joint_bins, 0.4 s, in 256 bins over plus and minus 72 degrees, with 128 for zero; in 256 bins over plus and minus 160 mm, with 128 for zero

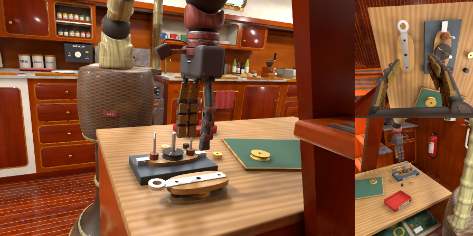R joints -21 51 18 52 0 59 -87, 765 279 125, 1 0 -100, -95 -31 -1, 70. Torso joints 328. Base. Camera 1246 190 285, -96 10 -25, 9 99 6

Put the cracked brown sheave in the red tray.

128 103 140 155 128 114 128 135 128 128 128 128
